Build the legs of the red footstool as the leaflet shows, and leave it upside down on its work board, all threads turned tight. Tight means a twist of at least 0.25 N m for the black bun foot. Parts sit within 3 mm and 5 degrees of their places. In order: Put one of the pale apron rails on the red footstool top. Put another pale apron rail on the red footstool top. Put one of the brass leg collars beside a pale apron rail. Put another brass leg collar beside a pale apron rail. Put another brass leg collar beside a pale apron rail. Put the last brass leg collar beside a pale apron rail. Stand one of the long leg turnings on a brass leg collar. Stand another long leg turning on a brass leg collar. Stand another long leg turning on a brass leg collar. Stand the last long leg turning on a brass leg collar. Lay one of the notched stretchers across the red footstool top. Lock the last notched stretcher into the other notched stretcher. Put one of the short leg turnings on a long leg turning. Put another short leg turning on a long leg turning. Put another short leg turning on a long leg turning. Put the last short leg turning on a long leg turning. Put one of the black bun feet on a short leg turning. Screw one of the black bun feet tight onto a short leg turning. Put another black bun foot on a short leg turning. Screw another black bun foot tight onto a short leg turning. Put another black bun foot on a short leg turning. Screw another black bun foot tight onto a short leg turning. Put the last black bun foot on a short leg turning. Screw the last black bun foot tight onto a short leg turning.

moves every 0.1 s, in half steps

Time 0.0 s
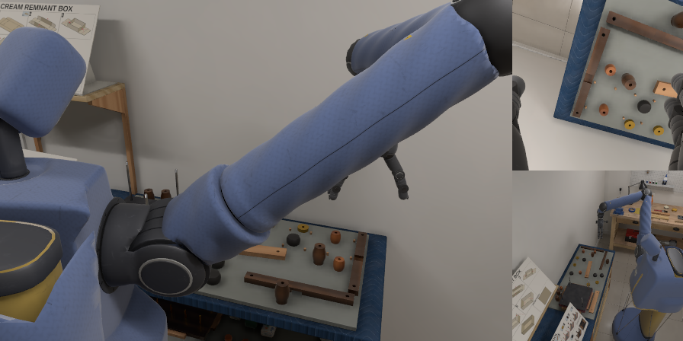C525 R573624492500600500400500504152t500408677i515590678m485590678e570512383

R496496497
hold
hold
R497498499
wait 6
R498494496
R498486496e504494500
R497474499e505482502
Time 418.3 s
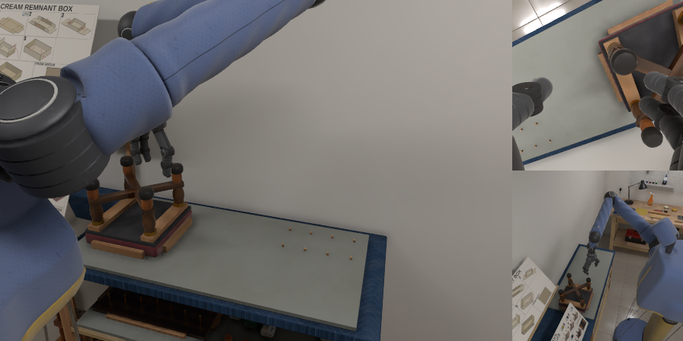C525 R429618519500600502430499571099t500439676i515560678m485560678e521498474

R530450477e523458451
R518470484499500498500e518484469
R508486493
hold
hold
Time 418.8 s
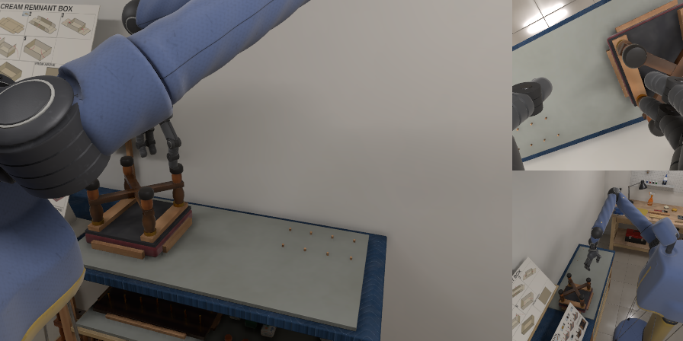C525 R435611516500600501430499572099t500438676i515560678m485560678e524491466

hold
hold
hold
hold
hold
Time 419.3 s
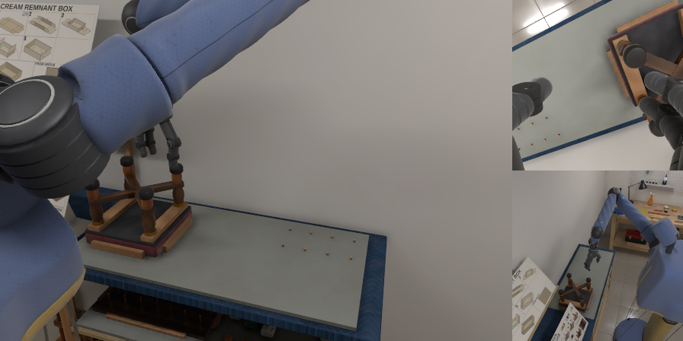C525 R435611516500600501430499572099t500438676i515560678m485560678e524491466

hold
hold
hold
hold
hold
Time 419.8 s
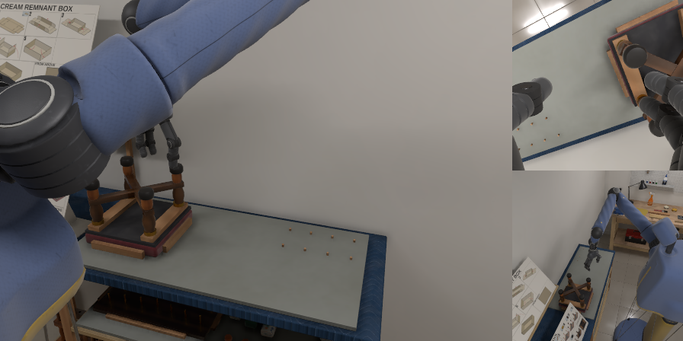C525 R435611516500600501430499572099t500438676i515560678m485560678e524491466

done
